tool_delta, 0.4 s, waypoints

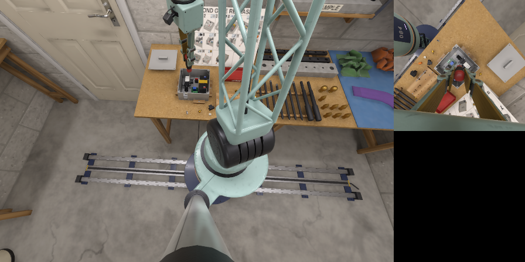R -41 506 571, 0 100 0, -55 0 84, 28. Base. Head -45 69. Camera 1557, 0 93 36, 100 0 0

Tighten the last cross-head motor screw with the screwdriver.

R499500499500501423472 B500500500
